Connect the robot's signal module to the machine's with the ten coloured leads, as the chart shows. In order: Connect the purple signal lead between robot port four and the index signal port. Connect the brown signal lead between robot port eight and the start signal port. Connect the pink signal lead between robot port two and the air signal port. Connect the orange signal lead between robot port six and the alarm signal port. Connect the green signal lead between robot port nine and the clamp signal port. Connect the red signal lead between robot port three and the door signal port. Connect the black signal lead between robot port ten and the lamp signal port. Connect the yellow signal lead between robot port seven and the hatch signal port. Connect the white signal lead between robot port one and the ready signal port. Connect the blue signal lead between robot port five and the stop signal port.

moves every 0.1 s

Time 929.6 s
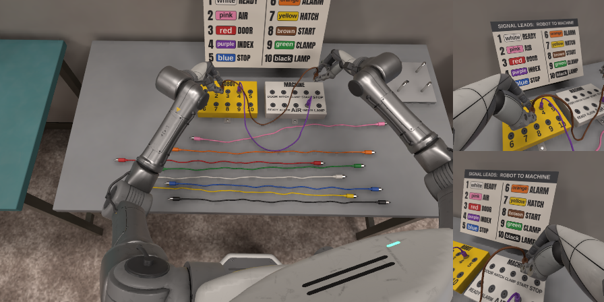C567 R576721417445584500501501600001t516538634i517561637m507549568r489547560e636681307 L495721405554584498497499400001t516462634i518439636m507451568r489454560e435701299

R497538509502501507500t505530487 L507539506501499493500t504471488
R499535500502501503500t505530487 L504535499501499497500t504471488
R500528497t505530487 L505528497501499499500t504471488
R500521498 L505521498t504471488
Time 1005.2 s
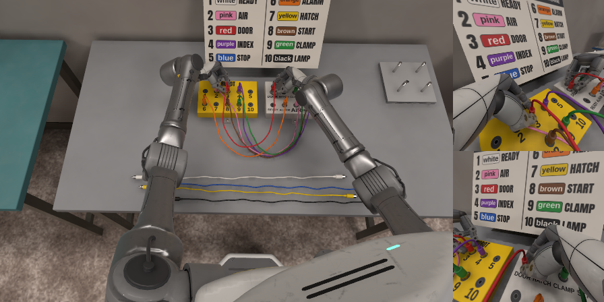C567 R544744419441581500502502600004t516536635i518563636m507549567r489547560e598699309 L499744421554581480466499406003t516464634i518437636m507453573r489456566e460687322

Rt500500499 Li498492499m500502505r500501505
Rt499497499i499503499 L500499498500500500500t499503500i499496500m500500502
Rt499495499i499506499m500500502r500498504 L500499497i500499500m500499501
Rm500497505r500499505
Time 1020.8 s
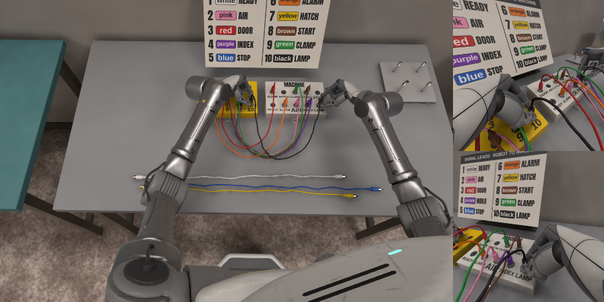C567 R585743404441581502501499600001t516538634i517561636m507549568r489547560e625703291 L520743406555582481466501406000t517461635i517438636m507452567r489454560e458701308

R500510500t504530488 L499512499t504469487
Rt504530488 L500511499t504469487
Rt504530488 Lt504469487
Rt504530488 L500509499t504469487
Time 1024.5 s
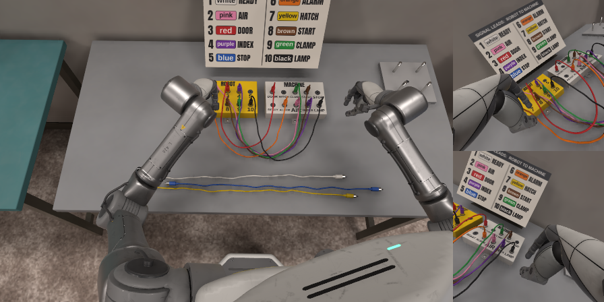C567 R596719383478598502502498600010t516532634i517569636m507547580r489543571e641699280 L489720385517598493477497403009t516467634i517432636m507453581r489456571e432704294

R500505450499500481500 L461504457502497517500
R500506449499500481500 L460504457502496518500
R500508449498500482500 L461506457501496518500
R500511450498500482500 L461509457501496518500
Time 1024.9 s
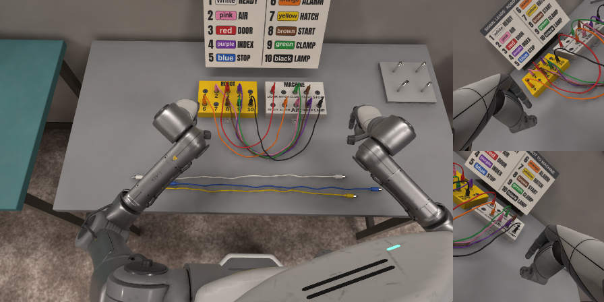C567 R598721361507600502502498600010t516532634i517569636m507547580r489543571e644702270 L470722366491600497484496401009t516467634i517432636m507453581r489456571e421705281

R500516452498499481500 L462513458502496517500
R499521453498499481500 L463518459502496517500
R500525454499500481500e500506480 L464522459502496518500
R500527456499500482500 L464525460502496518500
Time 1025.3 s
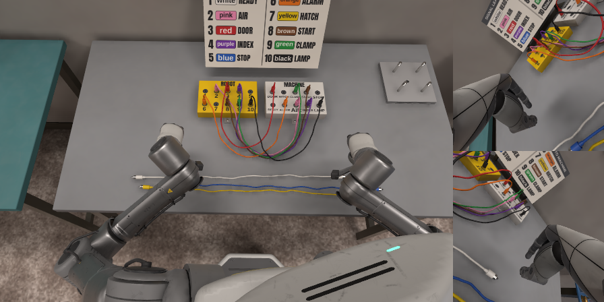C567 R599729342533594501502498600010t516532634i517569636m507547580r489543571e645704261 L454729350468595500491497400009t516467634i517432636m507453581r489456571e412705264

R500527459499500482500 L466526462502497517500
R500525464498500484500 L469525465502497516500
R500521470499500487500 L472523469502497514500
R500517476499500490500 L477518474501497512500e492494475
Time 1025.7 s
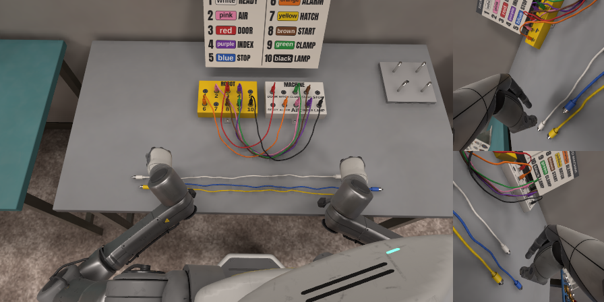C567 R599738329551586500501499600010t516532634i517569636m507547580r489543571e643707253 L440739337449586502496499400009t516467634i517432636m507453581r489456571e407704248

R500514480499500492500 L482514479501498510500e493494482
R500510485499500494500 L487510485501498507500
R500508488499500496500 L490508489501499505500
R501505492 L493505492
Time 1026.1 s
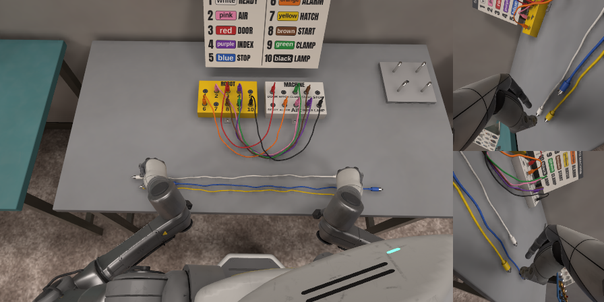C567 R600742324558582500501500600010t516532634i517569636m507547580r489543571e642708249 L435742332442581502498500400009t516467634i517432636m507453581r489456571e405702241

R501503494500500499500 L496503494
L498501497
hold
hold
hold
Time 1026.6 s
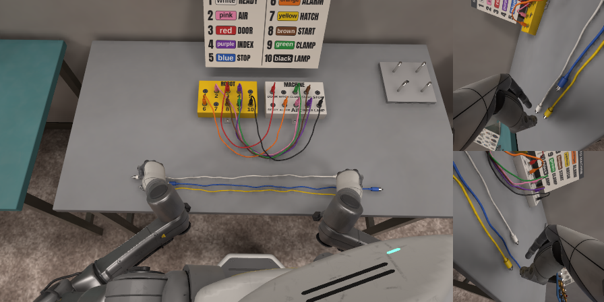C567 R600743322558581500501500600010t516532634i517569636m507547580r489543571e642708248 L434743330441581502498500400009t516467634i517432636m507453581r489456571e404701240

hold
hold
R501500499 L502499498
hold
L501499499
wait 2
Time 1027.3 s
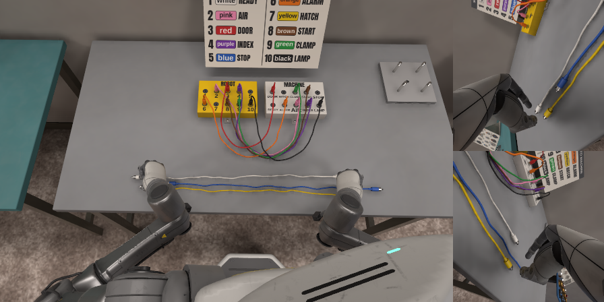C567 R600743322558581500501500600010t516532634i517569636m507547580r489543571e642708248 L434743330441581502498500400009t516467634i517432636m507453581r489456571e404701240

R500506499500501495500 L500505499500500505500
R500513500500502490500 L500512499500500510500
R500519500499503485500 L500518500500501515500
R499522500499504483500e472516503 L500521500501502517500
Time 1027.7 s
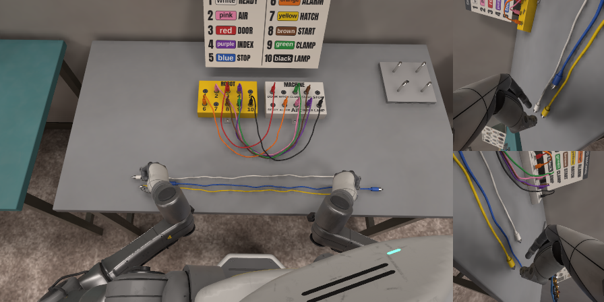C567 R600746322565576498503500600010t516532634i517569636m507547580r489543571e638711251 L434746330434575502498500400009t516467634i517432636m507453581r489456571e407704241

R498521500500504483500e468518496 L501521499501502517500
R498518499500503486500e470516493 L501518498501501515500
R499515498500501491500e480511493 L501514498500501509500
R500513499500500496500e488507492 L501512499
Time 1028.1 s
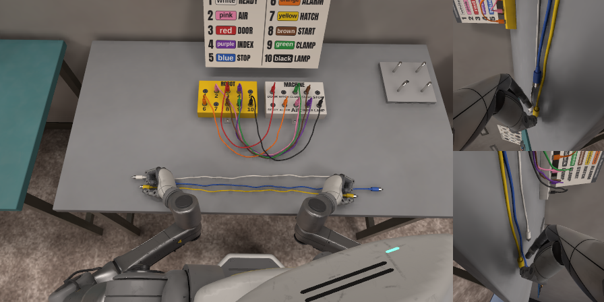C567 R600754322580559494508500600010t516532634i517569636m507547580r489543571e626717248 L433754330419558504495501400009t516467634i517432636m507453581r489456571e412708244

R501508500e492504492 L501508500500500501500
R501505499e494503492 L501505499
R501504498e496502495 L500502499
Li500499500
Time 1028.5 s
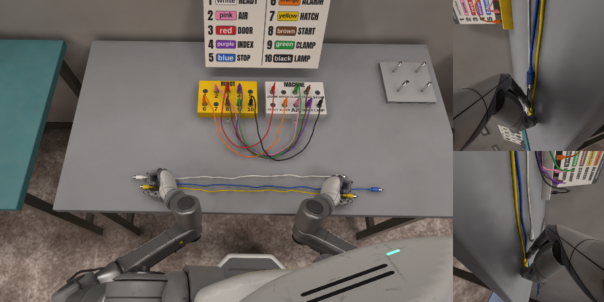C567 R600756322582558494508499600010t516532634i516569636m507547580r489543571e624719246 L433757330418557504495501400009t516467634i516432636m507453581r489456571e413708244

hold
Ri500499499
hold
R501502499
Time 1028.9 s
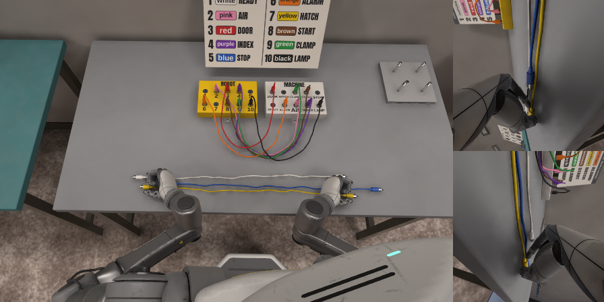C567 R600756322582558494508498600010t516532634i516569635m507547580r489543571e624719246 L433757330418557504495500400009t516467634i516432635m507453581r489456571e413708244

R501499499i500499500e498501497 Li500499500
R501497500e496502494
R501497502e494502494
R501498503i500499500e493502496
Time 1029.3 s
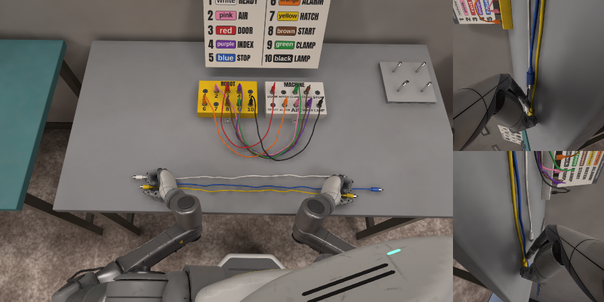C567 R601756323581558494508499600009t516532634i516568635m507547580r489543571e622719244 L433757330418557504495500400009t516468634i516432635m507453581r489456571e413708244

R500500503 Li500498500
R500501503i500501500
R500502502500500500500i500501500
R500503501
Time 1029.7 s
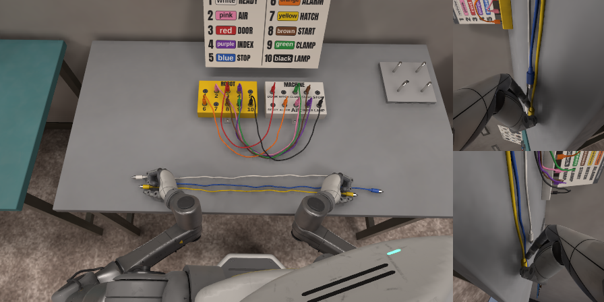C567 R601756324581558494508499600009t516532634i517567635m507547580r489543571e621720244 L433757330418557504495500400009t516467634i516431635m507453581r489456571e413708244

R500503500
Ri500502501 Li500499501
R500503499
Lt500501500
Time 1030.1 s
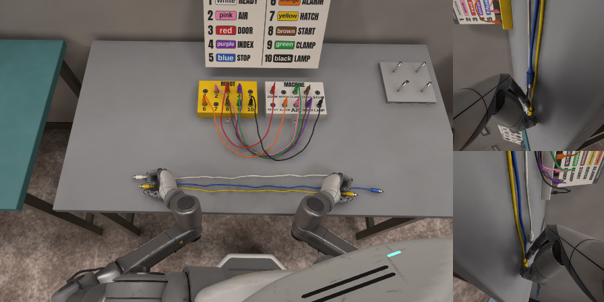C567 R601756324582558494508499600009t516532634i517567635m507547580r489543571e621720244 L433757330418557504495500400009t516467634i516431635m507453581r489456571e413708244

Ri499503501
hold
Ri499503501
Ri499504501
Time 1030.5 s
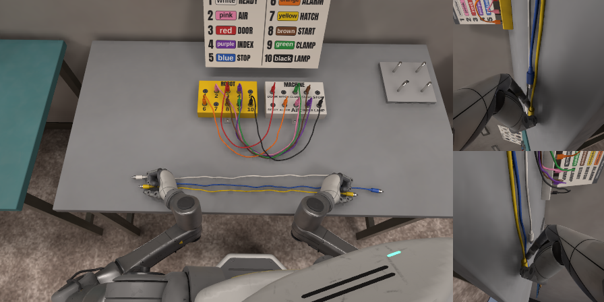C567 R600756324582558494508499600009t516532634i516567635m507547580r489543571e621720244 L433757330418557504495501400009t516468634i516432636m507453581r489456571e413708244

hold
hold
hold
Ri499505501
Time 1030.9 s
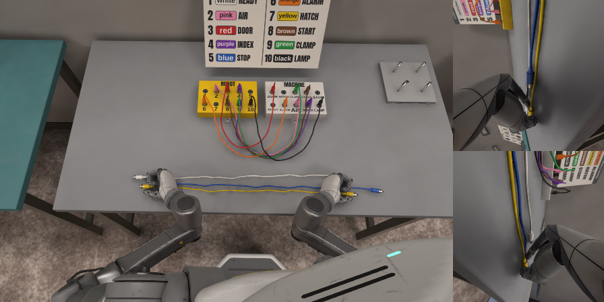C567 R600756324582558494508499600009t516532634i516567635m507547580r489543571e621720244 L433757330418557504495501400009t516467634i516431636m507453581r489456571e413708244

hold
R501503500
R501500500
R501497500
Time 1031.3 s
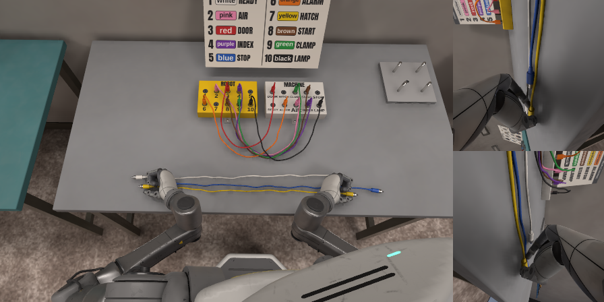C567 R600756324581558494508499600009t516532634i516568636m507547580r489543571e621720244 L433757330418557504495501400009t516467634i516432636m507453581r489456571e413708244

R501498497 Li500498500
R500499493e497501490
R499500490i500498499e493502485
R499500490e493502485
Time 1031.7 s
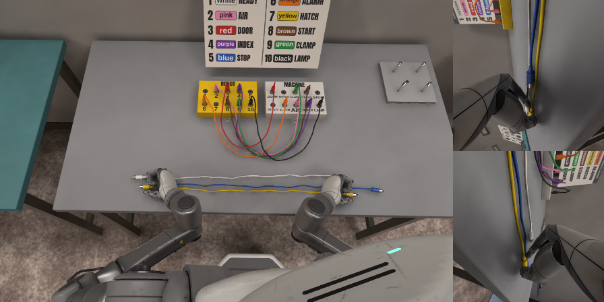C567 R600756322581558494508500600011t516532634i516571636m507547580r489543571e619720241 L433757330418557504495500400010t516468634i516432635m507453581r489456571e413708244

R500502493i500498499e496502491
R500503497i500499500e498501497 Lt500500501
R500503500
R500502500
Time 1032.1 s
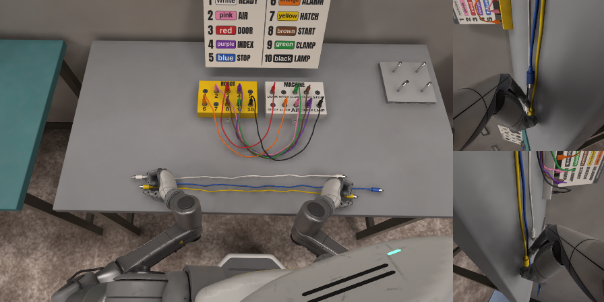C567 R600757321581558494508500600009t516532634i516568635m507547580r489543571e618721238 L433757330418557504495500400010t516468635i516431635m507453581r489456571e413708244

hold
R500502499t500501500
hold
Lt500500499
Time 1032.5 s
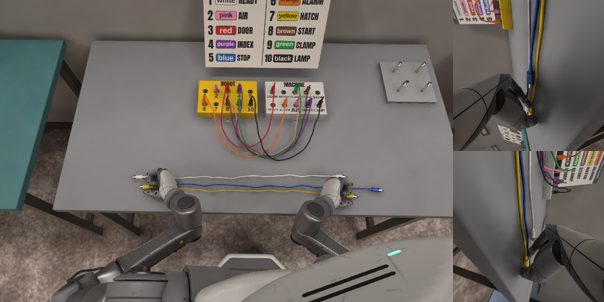C567 R600757321581558494508499600009t516532634i516568635m507547580r489543571e618721239 L433757330418557504495500400009t516467635i516431635m507453581r489456571e413708244

hold
hold
Ri500501500 Li500499501
hold
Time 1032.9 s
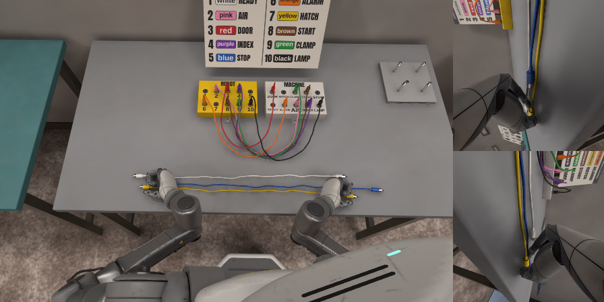C567 R600757321582558494508499600009t516532634i516568635m507547580r489543571e618721239 L433757330418557504495500400010t516468634i516431635m507453581r489456571e413708244

hold
Li500499500
hold
Rt500501500 Li500499500
Li499500500
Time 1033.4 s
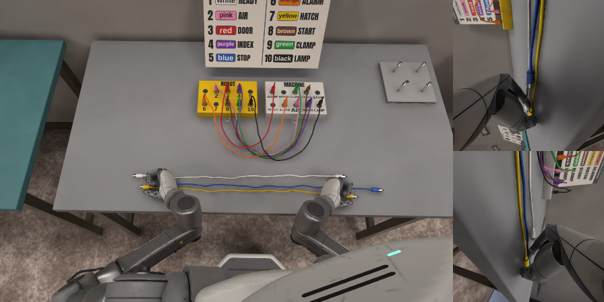C567 R600757321582558494508500600009t516532634i516568635m507547580r489543571e618721239 L433757330418557504495501400010t516468634i516431636m507453581r489456571e413708244

Li499500500
Li500501500
Rt500502500 Li500502500
Rt501504500i501497500 Lt501497501i501505500
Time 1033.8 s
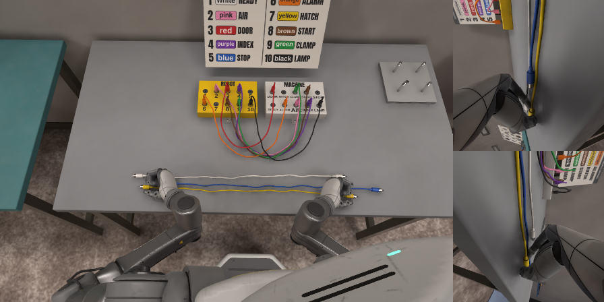C567 R600757321582558494508500600009t516532634i516568635m507547580r489543571e618721239 L433757330418557504495501400009t516468634i516431636m507453581r489456571e413708244

Rt501505500i501496500 Li501506500
Rt501506500i501495500 Lt501495500i501507499
Rt501507500i501494500 Lt501493499i501508499
Rt502508499i501493499 Lt501492499i501508499
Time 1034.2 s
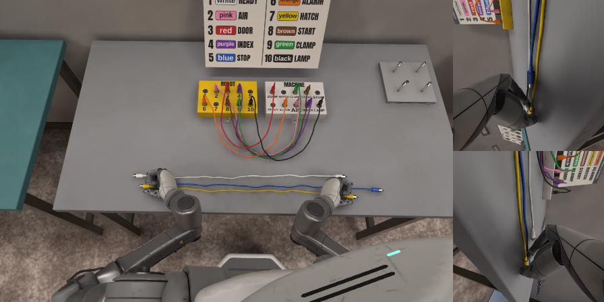C567 R600757321582558494508500600006t516534636i517566636m507547580r489543571e618721239 L433757330418557504495501400004t516465635i517436636m507453581r489456571e413708244

Rt502509499i501492499 Li501507499
Rt502510499i501493500 Lt501496498i501506498
Rt501507498i500497499 Lt502485495i503516494m500500497r500500498
Rt502517494i502487495m500500498r500500499 Lt503475490i505526489r500500497
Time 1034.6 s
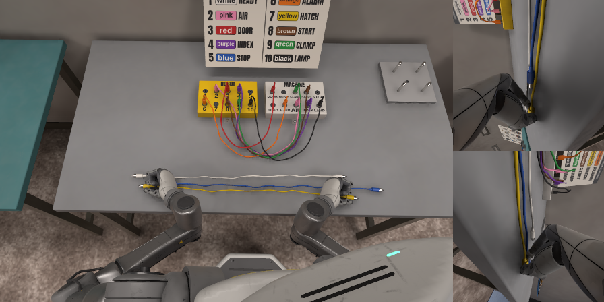C567 R600757321582558494508500600003t516535636i517562636m507547580r489543571e618721239 L433757330418557504495501400001t516462634i517437636m507453579r489456570e413708244

Rt503528489i504478489m500500496r500500497 Lt503471488i506530486m500500496r500500497
Rt504532486i506472486 Lt503472488m500500497r500500497
Rt503531487m500500497r500500497 Lt503472488m500500497r500500497
Rt504532486i505473487m500500497r500500497 Lt503473489m500500497r500500497
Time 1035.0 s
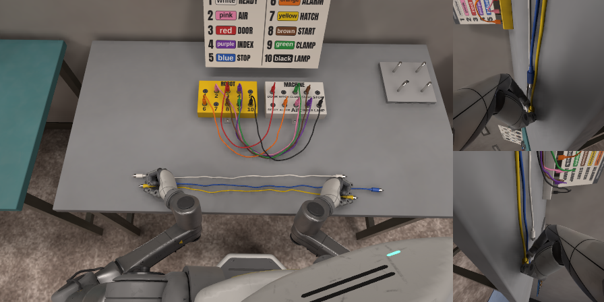C567 R600757321582557494508500600001t516537635i517561635m507547576r489543567e618721239 L433757330418557504495501400000t517461634i517438636m507452575r489456566e413708244

Rt503532487m500500497r500500497 Lt503473489m500500497r500499497
Rt503532487m500500497r500500497 Lt503473489m500500497r500499497
Rt504532487m500500497r500501497 Lt503473489m500500497r500499497
Rt504532487m500500497r500501497 Lt503473489m500500497r500499497
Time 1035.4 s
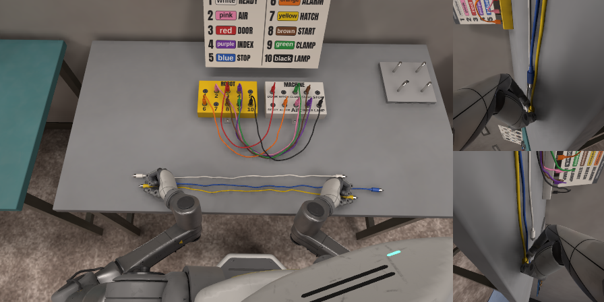C567 R600757321582558494508499600001t516537635i518561635m507547572r489544563e618721239 L433757330418557504495501400000t517461634i517438636m507452571r489455562e413708244

Rt504532487m500500497 Lt503473489m500500497
R501501499t504532487m500500497r500501498 L501500499t503473489m500500497r500499499
R501498499t504532487m500501497 L501498499499500499500t503473489m500499498
R500492500499500502500t504531487r500501499 L501492499499500498500t503473489
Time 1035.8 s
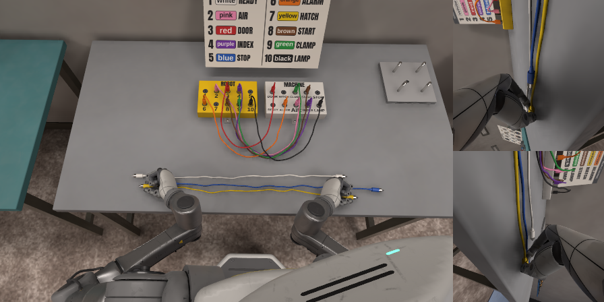C567 R600756321581558494508500600001t516538635i518561635m507548568r489545561e618721238 L433756330418557504495500400001t517461634i517438636m507451568r489454561e413708244

R499485501499499503500t503530487i504474487r500502499 L501484500499501497500t503474489
R498479504500499505500t502522492i502481492 L503478502499501495500t501482494i504521492m500500499r500499499e492493503
R497476506500498507500t502516495i501487495 L505475505499501492500t501488496i503515494e492493505
R497479507499498508500t502516495 L505478506499501492500t501488496e493495505
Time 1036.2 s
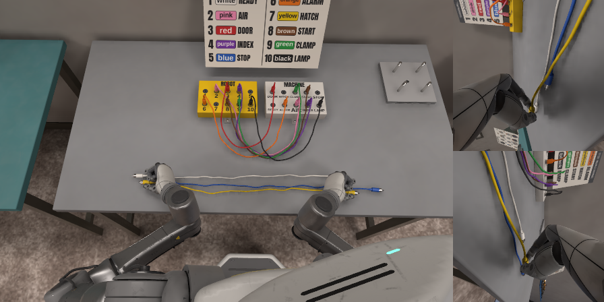C567 R599748323576564495506501600001t516538635i517562636m507549568r489547560e619720239 L435748332423564504493499400002t516462634i519438636m507451567r489453560e410706245

R497484506499499507500t502518494i503484494 L505484505499501493500t501487496
R498491504500500505500t502521493i503481493 L503491503499500496500t501484495i501516494
R499496501t502522492i503480492 L502496500500500498500t501486496i501514495
R500499499t502515495i503486495 Lt501486496
